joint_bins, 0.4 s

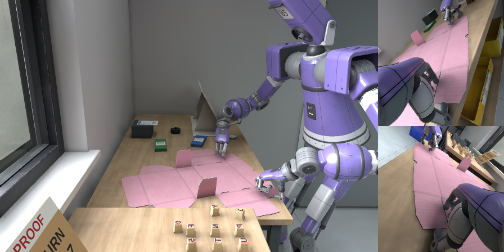R joints 12 45 -13 113 69 -56 -45, 358 -190 -1, 5 8 -100, 48 87 10, 29, tips 16 16 107, 16 77 108, 6 44 74, -10 40 66. L joints 14 51 -21 115 67 -48 -38, 352 183 -1, 5 -8 -100, -51 86 -10, 29, tips 16 -16 107, 16 -77 108, 6 -44 74, -10 -40 66. Torso joints 469. Base. Camera 945 968 569, -32 -90 -31, -95 33 2

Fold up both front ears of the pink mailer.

131 125 124 131 118 126 138 78 128 128 128 128 128 128 128 128 128 128 128 128 133 123 124 130 118 123 136 77 128 128 128 128 128 128 128 128 128 128 128 128 128 128 128 128
